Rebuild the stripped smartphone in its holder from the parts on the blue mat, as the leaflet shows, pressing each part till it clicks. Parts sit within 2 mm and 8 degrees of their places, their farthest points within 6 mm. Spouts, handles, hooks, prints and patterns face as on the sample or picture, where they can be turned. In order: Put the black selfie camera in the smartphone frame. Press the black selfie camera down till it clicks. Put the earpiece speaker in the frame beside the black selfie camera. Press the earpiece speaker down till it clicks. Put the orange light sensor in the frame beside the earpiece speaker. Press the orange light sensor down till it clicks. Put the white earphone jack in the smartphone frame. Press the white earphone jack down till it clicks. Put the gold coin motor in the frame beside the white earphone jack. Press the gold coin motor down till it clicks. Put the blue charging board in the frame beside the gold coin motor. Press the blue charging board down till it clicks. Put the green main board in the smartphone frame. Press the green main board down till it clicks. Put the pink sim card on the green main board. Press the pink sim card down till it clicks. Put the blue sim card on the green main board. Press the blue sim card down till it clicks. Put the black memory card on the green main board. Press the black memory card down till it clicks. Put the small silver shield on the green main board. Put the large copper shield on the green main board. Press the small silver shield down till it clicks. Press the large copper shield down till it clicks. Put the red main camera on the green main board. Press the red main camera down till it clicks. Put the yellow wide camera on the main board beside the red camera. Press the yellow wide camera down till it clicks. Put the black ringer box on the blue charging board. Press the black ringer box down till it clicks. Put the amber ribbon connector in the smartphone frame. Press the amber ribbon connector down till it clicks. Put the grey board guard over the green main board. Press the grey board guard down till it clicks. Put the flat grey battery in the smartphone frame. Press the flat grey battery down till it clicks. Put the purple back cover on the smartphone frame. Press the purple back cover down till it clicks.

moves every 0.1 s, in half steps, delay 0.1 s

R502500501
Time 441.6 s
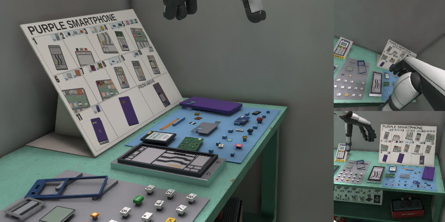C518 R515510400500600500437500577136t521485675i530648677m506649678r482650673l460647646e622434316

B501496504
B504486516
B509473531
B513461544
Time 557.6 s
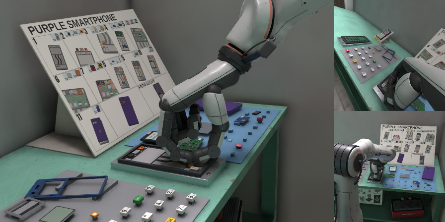C518 R508575420497598483400498504000t524558654i527572655m510563589r485561580l469559572e620477374

R555460566506498497500
R561482575506500497500
R565492579506500497500
R565498576506498494500
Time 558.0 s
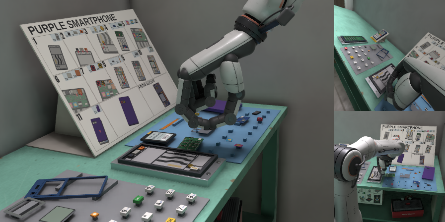C518 R518568432497599486400498504000t524558654i527572655m510564589r485561580l469559572e622477374

R563498578507498496500t503516491i503485491m500501497r500502497l500501498
R565496579507500496500t502511493i502490494m500501496r500501497l500501497
R563498578507500496500t501506496i501495497r500501497
R565500579507498496500t501501498i501499499m500501497r500501497l500501498
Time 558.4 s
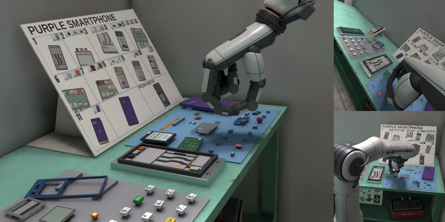C518 R532567449499600491400499503000t524558654i527572655m510565586r485562578l468560570e621477377

R563498578507498496500t500498500i500502501m500500501r500502500l500501500
R565498579509500495500m499498505r500499504l501499504
R563498578507500496500t500499500i500501500m499497508r501498506l502497506
R559504571506498494500t501503498i501497498m500498509r501497507l502497506
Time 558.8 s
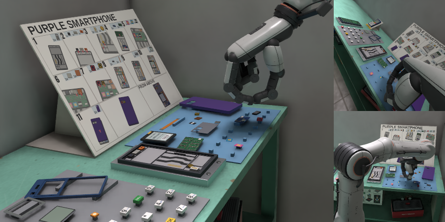C518 R546567467501600496400501503000t524555654i527574656m509565586r486562577l468561570e620478383

R554510565t502512494i502490493m500499506l501498504
R544516552506500497500t504519489i504483488m500500502r500500501l500500501
R532520536t503514492i503487492m500500496r499501496l500501497
R515520519t502509495i502491495r499501496
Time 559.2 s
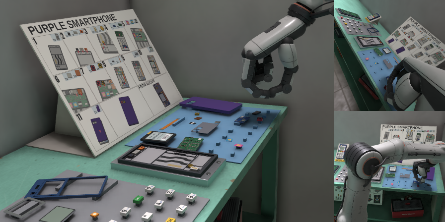C518 R557569481503600499400503502000t524557653i527573655m509563595r487559584l469557576e619480391

R507516507t501503498i502497498m500501496r499501496l501501497
Rt501499500i501502500m500501496r499501497l500501497
Rt500496501i499504501l500501498
Rm500500501r500500501l500500501
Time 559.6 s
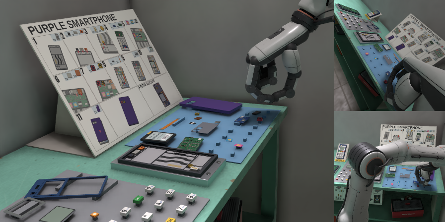C518 R560573484503600500400503502000t524557652i529574655m509564589r486561579l469559572e619480393

Rm500499505r500499504l501499504
Rt501507497i501493497m500499507r501499506l501498505
Rt500500502i500501502m500499516r501497514l501496512
Rt500500502i499501502r500497512l501497510
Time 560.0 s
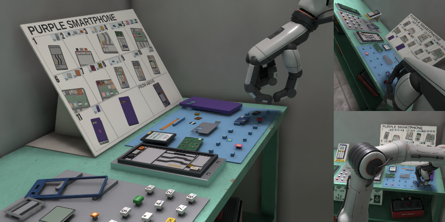C518 R560573484503600500400503502000t524555652i528575655m509563592r486560582l469558575e619480393

R500500500t500499502
Rt500495500i499507500r499500502l501500502
Rt500490500i499510499
Rt500486501i498516501
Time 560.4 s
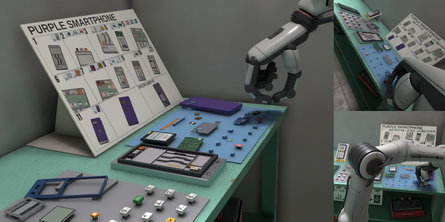C518 R560573484503600500400503502000t524554654i527578657m509562606r486557594l469555584e619480393

Rt499484500i497517500
Rt499487501i498513503
Rt496484511i496517512
Rt498485519i498514520
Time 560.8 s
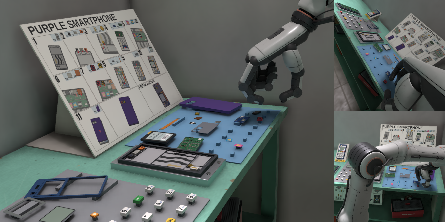C518 R560573484503600500400503502022t523536654i524597657m509562606r486557594l470555585e619480393

Rt500481519i499514515
Rt503482511i500515508
Rt501484504i500518502
Rt501483501i499519501
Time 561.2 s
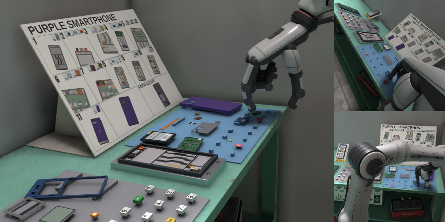C518 R560573484503600500400503502058t523512676i521620678m509562606r486557594l470555585e619480393

R500504494t500482500i500517500
R500514492t499486500i500515499
R500518492t498487498i500511498
R499518496t498492498i500507498
